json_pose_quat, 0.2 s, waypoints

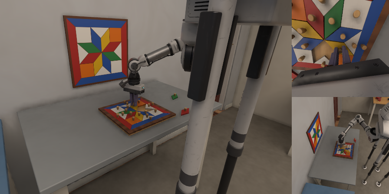R 647 -35 35, -1 1 -100, 93 36 -1, 12. Base. Camera -80 493 449, 70 -60 -38, -64 -77 3
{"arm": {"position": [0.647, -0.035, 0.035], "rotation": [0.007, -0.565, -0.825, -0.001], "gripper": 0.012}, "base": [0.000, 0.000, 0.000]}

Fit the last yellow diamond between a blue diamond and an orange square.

{"arm": {"gripper": 0.026}}
